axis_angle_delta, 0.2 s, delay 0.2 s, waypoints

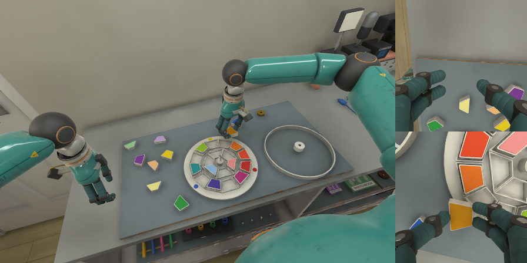R 530 -119 72, 0 1 -100, -23 97 1, 28, tips 0 -23 145, 12 23 146, -12 22 147. L 455 314 118, 0 0 -100, 99 -12 0, 42, tips 0 30 146, 12 -29 147, -12 -28 146. Base. Camera 117 127 591, 65 -19 -73, -37 -93 -9

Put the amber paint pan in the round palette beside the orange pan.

right position: -1.3 3.1 -0.2; rotation: 0.00 0.00 1.00 36.1; gripper: 1.4; thumb: 0.0 0.8 -0.3; index: 0.0 -0.4 -0.2; middle: 0.0 -0.6 -0.2
left position: 0.0 -0.1 0.0; rotation: 0.00 -0.25 -0.97 0.4; gripper: 4.1; thumb: 0.0 0.0 0.0; index: 0.0 0.0 0.0; middle: 0.0 0.0 0.0
base: -0.1 0.0 0.0
